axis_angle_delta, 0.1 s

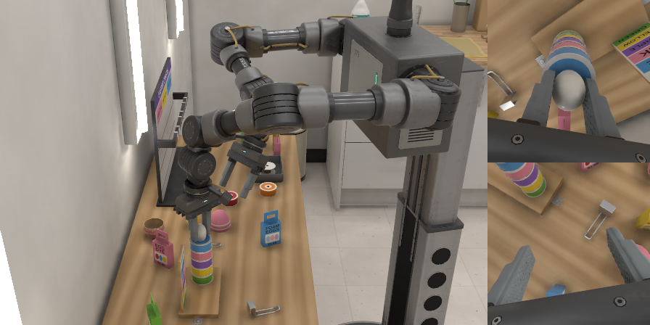R 489 -13 196, 49 28 -83, 50 -87 0, 77. L 607 138 164, 0 0 -100, 85 52 0, 30. Camera 769 1470 1089, -18 -86 -47, -98 21 -1

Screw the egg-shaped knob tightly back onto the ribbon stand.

right position: 0.0 0.0 0.0
left position: 0.0 -0.1 0.0; rotation: 0.00 0.00 -1.00 30.0; gripper: 1.9
